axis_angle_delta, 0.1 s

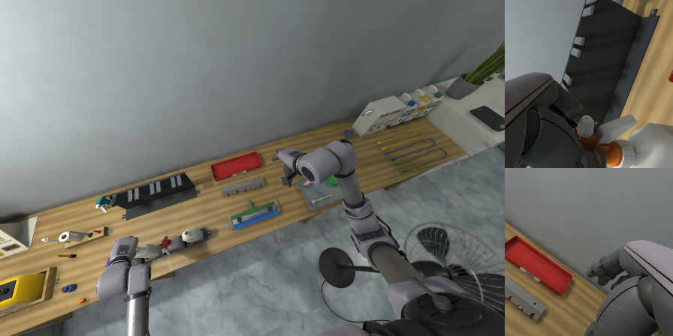R 461 -235 475, 0 0 -100, 100 0 0, 96, tips 15 -12 123, 26 105 124, 5 106 125, -16 106 122, -40 102 103. L 444 443 248, 17 47 -86, -95 30 -2, 10, tips 15 -31 124, 21 -56 126, 5 -56 125, -12 -43 56, -28 -40 51. Base. Camera 221 -23 1040, 45 -17 -88, -35 -94 0

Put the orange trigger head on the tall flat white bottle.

right position: 0.0 0.0 0.0; rotation: -0.92 -0.37 -0.10 0.1
left position: -0.6 0.1 -0.3; rotation: 0.00 0.00 -1.00 22.5; gripper: 0.0; thumb: 0.6 -3.8 -1.9; index: -0.2 2.3 -1.1; middle: 0.0 1.6 -1.0; ring: 0.0 0.0 0.0; little: 0.0 0.0 0.0
base: 0.0 0.0 0.0
